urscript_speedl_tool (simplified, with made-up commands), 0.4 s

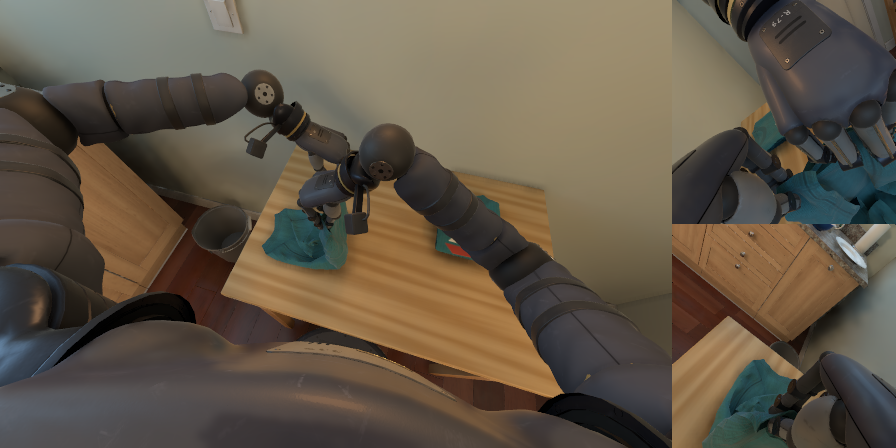R -26 445 254, 6 100 -2, -97 6 25, 0, tips 15 38 124, 21 51 126, 6 51 126, -13 47 121, -28 49 109. L -3 445 361, 13 99 -3, -97 13 22, 0, tips 16 -38 125, 22 -53 126, 4 -52 127, -12 -47 122, -28 -49 110. Camera 1430, 0 87 49, 100 0 0

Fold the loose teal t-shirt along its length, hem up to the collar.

right: speedl(in_tool([0.006, 0.132, 0.034, 0.22, 0.01, 0.00]), a=5)
right: rq_move(255)
right: set_thumb([0.000, 0.000, 0.000])
right: set_index([0.000, 0.000, 0.000])
right: set_middle([0.000, 0.000, 0.000])
right: set_ring([0.000, 0.000, 0.000])
right: set_little([0.000, 0.000, 0.000])
left: speedl(in_tool([0.001, 0.132, 0.023, 0.23, 0.00, 0.00]), a=5)
left: rq_move(255)
left: set_thumb([0.000, 0.000, 0.000])
left: set_index([0.000, 0.000, 0.000])
left: set_middle([0.000, 0.000, 0.000])
left: set_ring([0.000, 0.000, 0.000])
left: set_little([0.000, 0.000, 0.000])
